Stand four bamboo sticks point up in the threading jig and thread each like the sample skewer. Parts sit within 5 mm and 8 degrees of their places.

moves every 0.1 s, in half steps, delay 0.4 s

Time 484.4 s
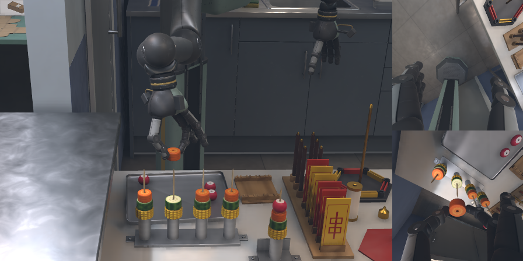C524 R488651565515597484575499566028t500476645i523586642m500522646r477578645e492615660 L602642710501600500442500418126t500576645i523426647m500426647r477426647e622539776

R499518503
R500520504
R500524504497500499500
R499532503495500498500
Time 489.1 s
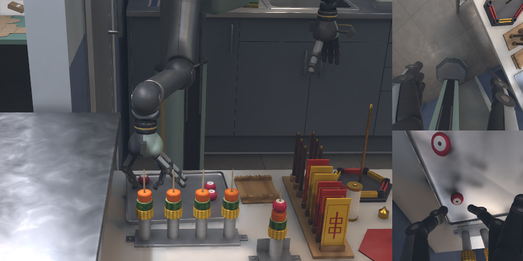C524 R468697605500599487600499495038t500472645i523603629m500527647r477602629e488649700 L602642710501600500442500418126t500576645i523426647m500426647r477426647e621539776

R498532501t500502500m500498500
R501528502t500506500m500495500
R501520502m500495500
R499512503t500506500m500495500
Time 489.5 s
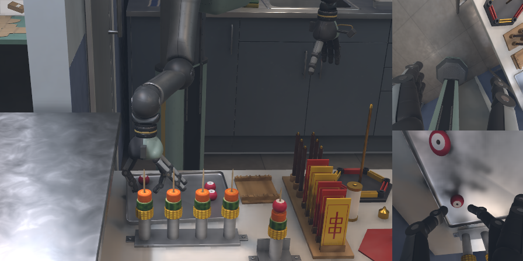C524 R468701605500599487600499495038t500472645i523603629m500527647r477602629e487649700 L602642710501600500442500418126t500576645i523426647m500426647r477426647e621539776

R499504503t500506500m500495500
Rt500503499m500495499
Rt500505498i500498502m500490497r500498502
R500502504501500502500t500508497i500494505m500485495r500494505
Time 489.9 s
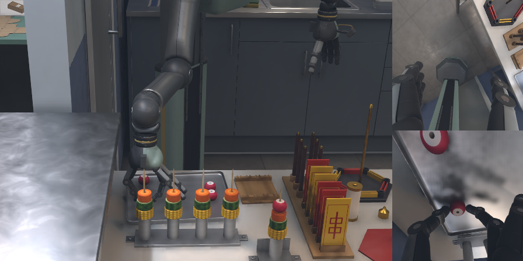C524 R468706605500599487600499495029t500476645i523603629m500523647r477602629e486649701 L602642710501600500442500418126t500576645i523426647m500426647r477426647e621539776

Ri500492506m500486495r500493506
R500500504500500500500t500509497i500493506r500493505
Ri500494505m500486496r500494505
R499498503i500493505r500493505
